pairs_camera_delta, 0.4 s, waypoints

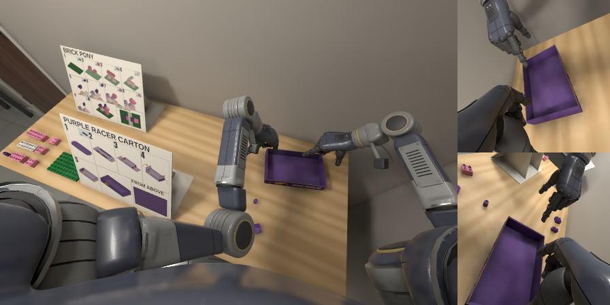R 337 24 652, 3 52 85, -94 -27 20, 70, tips 15 -11 123, 15 105 124, 6 44 74, -10 40 66, -22 39 59. L 122 -2 662, -9 52 85, -98 8 -15, 69, tips 15 11 123, 15 -102 125, 6 -43 75, -10 -40 66, -22 -39 59. Base. Camera 1477, 0 -51 -86

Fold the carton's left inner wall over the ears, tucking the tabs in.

R: position x=+50 y=-7 z=-37 rotation rx=-1.2 ry=+5.1 rz=+3.9 grip=+1 thumb thumb_x=+0 thumb_y=-1 thumb_z=+0 index index_x=+0 index_y=+1 index_z=+0 middle middle_x=+0 middle_y=+0 middle_z=+0 ring ring_x=+0 ring_y=+0 ring_z=+0 little little_x=+0 little_y=+0 little_z=+0 | L: position x=-24 y=-15 z=-26 rotation rx=+0.0 ry=+0.0 rz=-2.3 grip=+1 thumb thumb_x=+0 thumb_y=+1 thumb_z=+0 index index_x=+0 index_y=-4 index_z=-1 middle middle_x=+0 middle_y=-1 middle_z=+1 ring ring_x=+0 ring_y=+0 ring_z=-1 little little_x=+0 little_y=+0 little_z=-1 | base forward=+0 left=+0 turn_left=+0.0
